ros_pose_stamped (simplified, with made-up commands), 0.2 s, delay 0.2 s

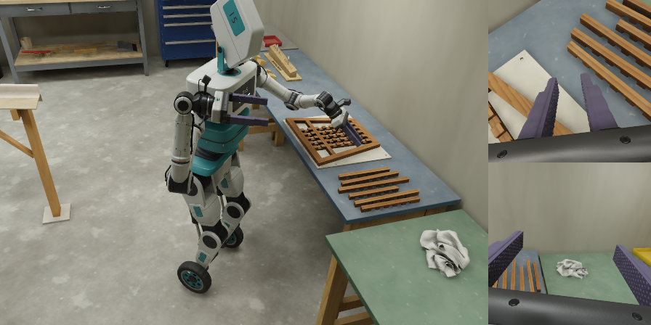R 392 -354 492, 90 43 -7, 43 -90 -1, 128. L 625 251 114, 72 8 -68, 12 -99 1, 32. Base. Camera 845 -1442 1130, -35 73 -58, 89 45 4
right_pose: {position: {x: 0.3919, y: -0.3544, z: 0.4922}, orientation: {x: -0.714, y: -0.159, z: -0.664, w: 0.153}}
right_gripper: {position: 0.1280}
left_pose: {position: {x: 0.6252, y: 0.2511, z: 0.1144}, orientation: {x: -0.916, y: -0.058, z: -0.396, w: 0.021}}
left_gripper: {position: 0.0321}
base: {forward: 0.0000, left: 0.0000, turn_left: 0.000}

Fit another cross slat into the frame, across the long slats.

right_pose: {position: {x: 0.3918, y: -0.3545, z: 0.4921}, orientation: {x: -0.714, y: -0.159, z: -0.665, w: 0.153}}
left_pose: {position: {x: 0.6559, y: 0.2193, z: 0.1238}, orientation: {x: -0.900, y: -0.183, z: -0.389, w: 0.076}}
